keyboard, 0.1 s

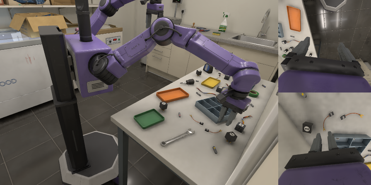R 383 429 506, 0 100 0, -60 0 80, 23. L 90 163 978, 0 100 0, -50 0 87, 94. Base. Camera 489, 3 53 85, 100 -5 0

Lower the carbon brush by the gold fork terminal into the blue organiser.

R> f10
